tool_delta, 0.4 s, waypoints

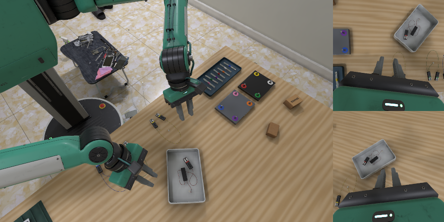R -54 583 111, 56 80 -22, -36 0 -93, 18. L 63 579 331, 21 92 -34, -85 0 -53, 28. Camera 691, -1 86 51, 100 1 0

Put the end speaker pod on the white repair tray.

done
